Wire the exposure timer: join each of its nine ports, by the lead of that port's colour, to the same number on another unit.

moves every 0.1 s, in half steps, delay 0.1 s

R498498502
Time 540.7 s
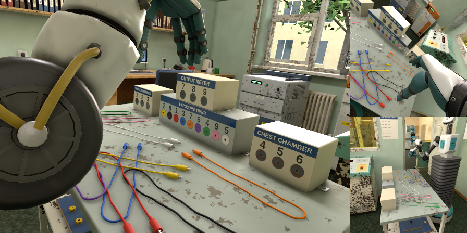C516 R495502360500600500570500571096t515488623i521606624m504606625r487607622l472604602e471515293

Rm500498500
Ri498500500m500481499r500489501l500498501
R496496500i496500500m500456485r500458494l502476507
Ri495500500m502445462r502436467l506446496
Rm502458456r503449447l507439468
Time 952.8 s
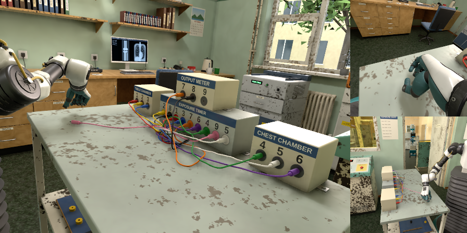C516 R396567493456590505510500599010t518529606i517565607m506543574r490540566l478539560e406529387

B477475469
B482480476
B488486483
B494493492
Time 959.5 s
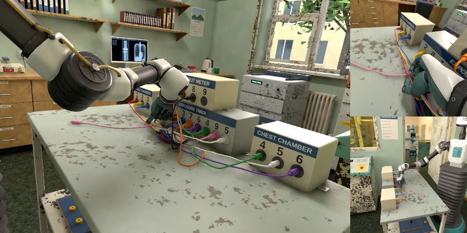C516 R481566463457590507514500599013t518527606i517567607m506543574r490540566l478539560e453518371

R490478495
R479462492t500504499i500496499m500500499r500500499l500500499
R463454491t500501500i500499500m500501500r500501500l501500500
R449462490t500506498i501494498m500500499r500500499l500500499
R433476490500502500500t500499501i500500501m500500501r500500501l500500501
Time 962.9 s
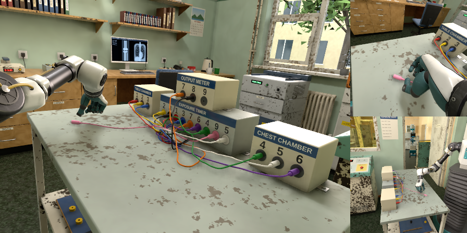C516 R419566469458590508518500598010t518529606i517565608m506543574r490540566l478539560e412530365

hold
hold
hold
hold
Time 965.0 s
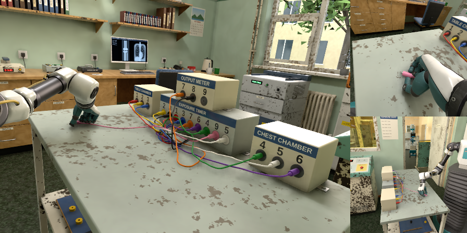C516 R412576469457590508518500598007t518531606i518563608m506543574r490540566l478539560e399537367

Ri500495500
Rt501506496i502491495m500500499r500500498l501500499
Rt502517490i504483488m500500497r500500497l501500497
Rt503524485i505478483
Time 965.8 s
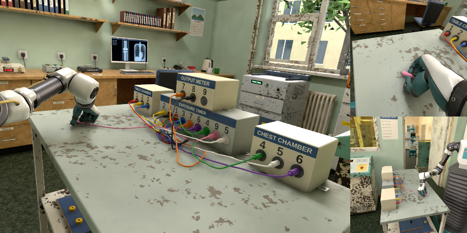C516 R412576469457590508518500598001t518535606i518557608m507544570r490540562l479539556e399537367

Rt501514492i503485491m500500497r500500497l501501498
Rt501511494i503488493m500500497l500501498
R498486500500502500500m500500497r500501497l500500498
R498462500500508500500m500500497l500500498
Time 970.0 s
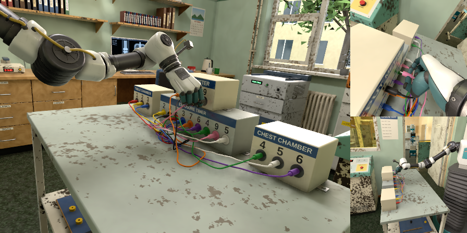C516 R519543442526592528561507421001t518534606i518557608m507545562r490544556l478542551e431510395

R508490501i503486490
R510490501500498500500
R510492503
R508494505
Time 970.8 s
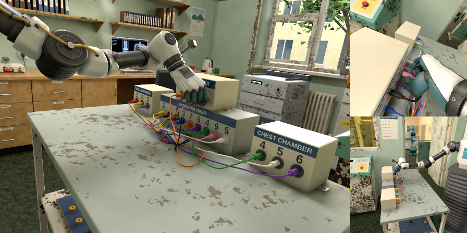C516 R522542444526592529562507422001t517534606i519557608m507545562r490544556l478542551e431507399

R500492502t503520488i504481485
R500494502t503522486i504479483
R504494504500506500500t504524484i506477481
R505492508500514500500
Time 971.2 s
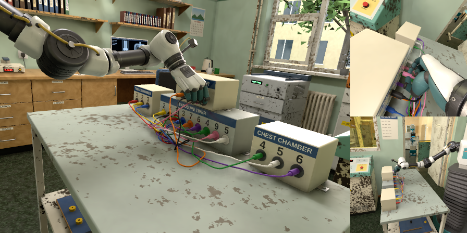C516 R523542444526592529562507422001t518535606i519557608m507545562r490544556l478542551e431507400

R509492513500516500500
R511492513500512500500t504524484
R511492513
R511492511
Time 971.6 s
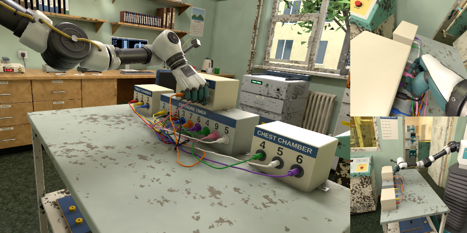C516 R524541445527593526555507417001t517535606i518557608m507545562r490544556l478542551e431502407

R509492511i505477482
hold
hold
R500494504
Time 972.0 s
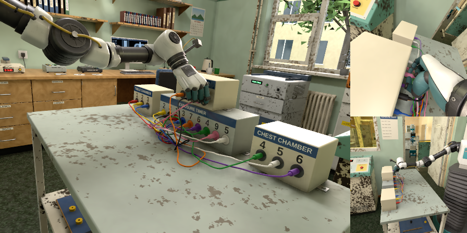C516 R524541446527593525554507416001t515535606i518557608m507545562r490544556l478542551e431500409

R492494497
R492494497500500498500
hold
R494494499
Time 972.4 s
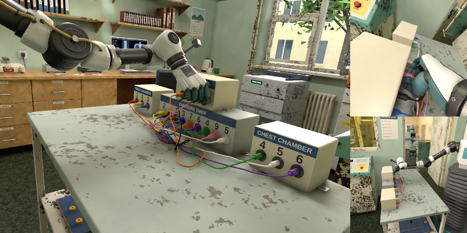C516 R524541445528592526554507416001t516535606i519557609m507545562r490544556l478542551e431503407

hold
hold
R496494500
hold
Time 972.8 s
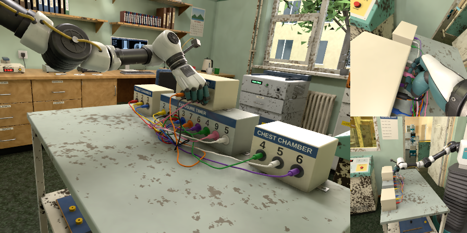C516 R524541446528592526554507416001t517535606i519557609m507545562r490544556l478542551e431503406

hold
Rt502513493i502487492
Rt500499500i500499500
Rt500498500i500502500
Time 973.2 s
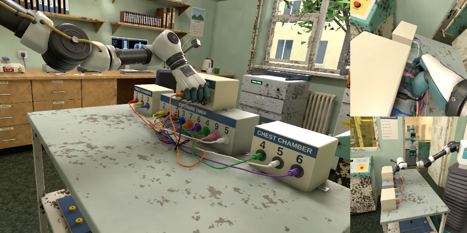C516 R524541445528593526554507416001t517535606i520557609m507545562r490544556l478542551e431503406

Rt500495500i499504500
Rt500493501i499508499m500499503r500499502l500499501
Rt500495500i498508498m500499507r500498505l501497503
Rt500498500i498504499m500498507r500499504l501498505
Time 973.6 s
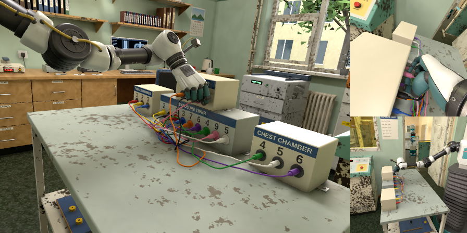C516 R524541446528592526554507416010t517529607i519564609m507544564r490543557l478541551e431503407

Rm500499507r500498506
Rt501501500i500499500m500500505r500500503
Ri500499500l500501503
Rm500501502r500500502
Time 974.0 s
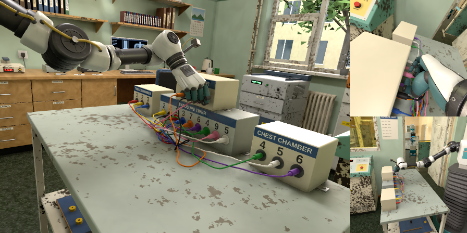C516 R524541446528592526554507416011t517528606i517566608m507543573r490542563l478539556e431503407

Rl500500502
R496494498l500500501
R494492497r500499501
R493480493r500499501l501500501
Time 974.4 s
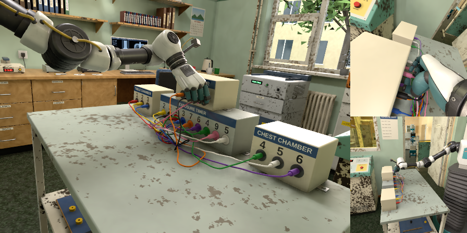C516 R524541446528592526554507416011t518529606i517566608m507544574r490541564l478540558e431503406

R487462487
R474446480500496500500r500500501
R456442474500492500500
R438454471500486500500
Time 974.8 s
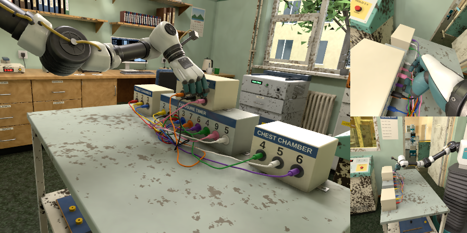C516 R520534443528592526555507417011t518529606i517566608m507544574r490540566l479540559e432505402

R420482471500480500500
R406508472500476502500
R394526473500474502500
R384530470500470502500
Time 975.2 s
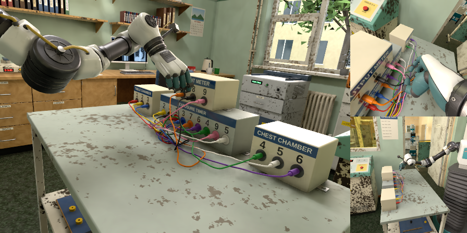C516 R507531439525592529564507424011t518529606i517566608m507544574r490541566l479540559e433511382

R384530470500470502500
R394526475500472502500
R413522481500478502500
R437516487500484502500
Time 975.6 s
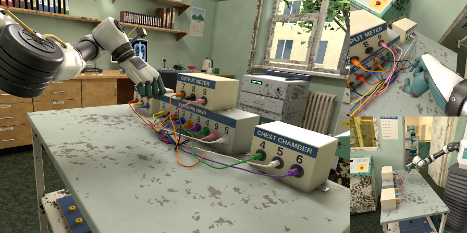C516 R485537433519592533578506438011t518529606i517566608m507544574r490541566l479540559e435508357

R464510495500490502500
R484504501
hold
hold
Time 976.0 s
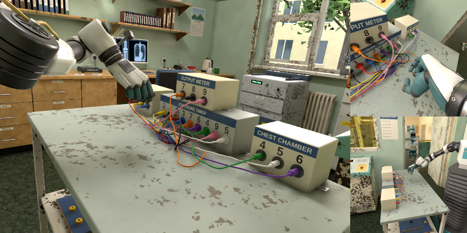C516 R477540431516592535582507444011t518529606i517566608m507544574r490541566l479540559e436503349

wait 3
R500498502
hold
R500498504
hold
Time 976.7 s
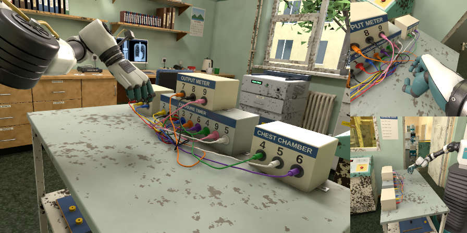C516 R477540431516592535582507444011t518529606i517566608m507544574r490541566l479540559e436503349

hold
hold
hold
hold
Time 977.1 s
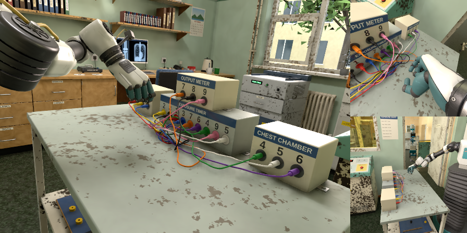C516 R477540431516592535582507444011t518529606i517566608m507544574r490541566l479540559e436504350

hold
hold
hold
hold
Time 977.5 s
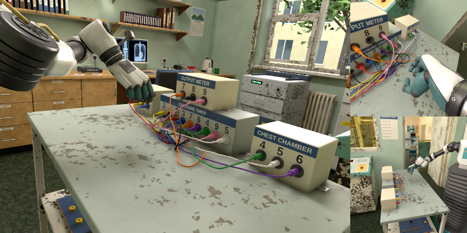C516 R477540431516592535582507444011t518529606i517566608m507544574r490541566l479540559e436504350

done
